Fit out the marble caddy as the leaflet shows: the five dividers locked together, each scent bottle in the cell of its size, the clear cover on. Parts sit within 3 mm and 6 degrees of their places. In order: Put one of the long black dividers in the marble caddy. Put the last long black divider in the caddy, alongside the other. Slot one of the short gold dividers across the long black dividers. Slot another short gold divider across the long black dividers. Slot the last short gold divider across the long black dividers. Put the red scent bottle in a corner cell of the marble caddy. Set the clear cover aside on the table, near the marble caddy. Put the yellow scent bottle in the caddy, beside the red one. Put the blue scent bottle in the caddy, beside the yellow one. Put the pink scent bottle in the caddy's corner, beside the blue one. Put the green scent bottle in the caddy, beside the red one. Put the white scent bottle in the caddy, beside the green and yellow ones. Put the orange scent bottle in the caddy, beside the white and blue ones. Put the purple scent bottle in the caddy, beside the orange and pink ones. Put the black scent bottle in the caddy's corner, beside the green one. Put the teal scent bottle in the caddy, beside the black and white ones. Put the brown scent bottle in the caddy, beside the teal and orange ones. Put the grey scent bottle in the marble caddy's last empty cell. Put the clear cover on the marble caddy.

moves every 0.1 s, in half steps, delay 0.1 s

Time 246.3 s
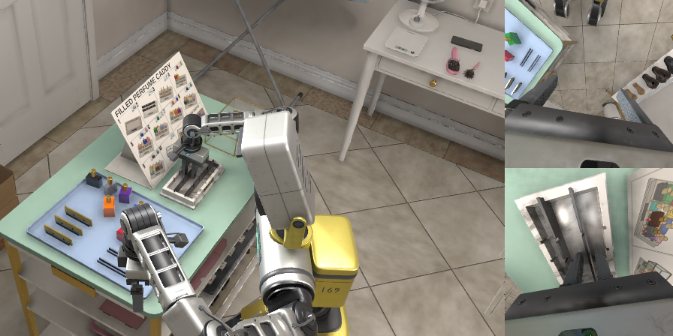C544 R490856606499600501410499543022e561788605 L473779438500600500504500400110e512737379

R500490500
R498458499
R495432497
R484424490500496500500
R465434476502488499500
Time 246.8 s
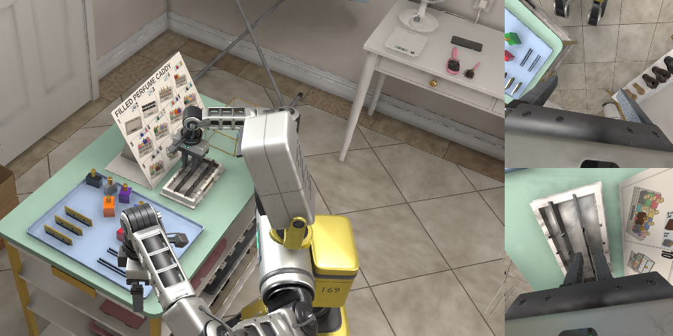C544 R489845605499600501409499542022e562788605 L473779438500600500504500400110e512737379

R437458458502474499500
R414482444502460499500
R401496436505446497500
R396500433506436500500e385454481
R394500432506432502500e387456472
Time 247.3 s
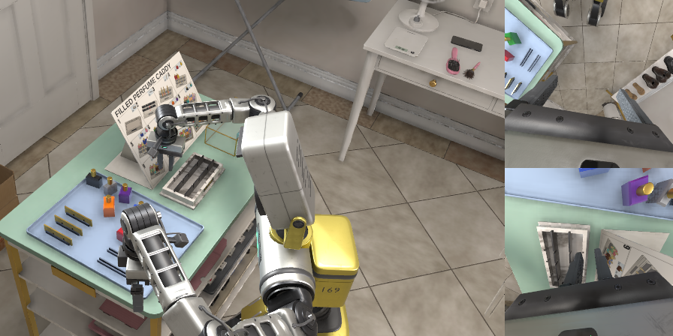C544 R468838592500600504400500507022e542779605 L473779438500600500504500400110e512737379

R394498432506432502500e389458460
R394500432506432502500
R394498432505432503500
R394500432503432503500
R392500431503432505500
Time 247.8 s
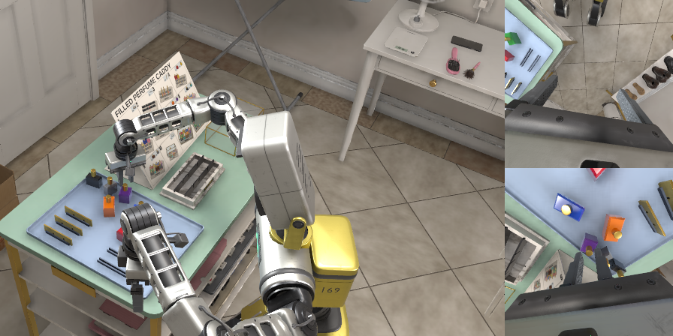C544 R436837571494600508420500440022e506770589 L473779438500600500504500400110e512737379

R393500430505436505500
R398502433505446505500
R410512442501466504500
R431522456499482502500
R461526477
